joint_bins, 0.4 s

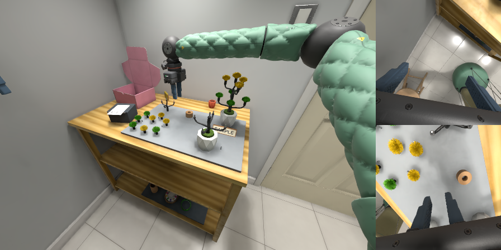R joints 114 18 -102 90 -66 89 12, 768 69 170, -4 -5 -100, 83 -55 0, 27. L joints 21 110 -1 110 115 -102 19, 520 633 283, 0 0 -100, 0 -100 0, 110. Torso joints 445. Base. Head 1 35. Camera 148 6 421, 82 1 -57, 1 -100 0

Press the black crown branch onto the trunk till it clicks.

116 100 125 75 124 124 118 62 128 128 129 128 128 128 128 255 127 128 128 128 128 128
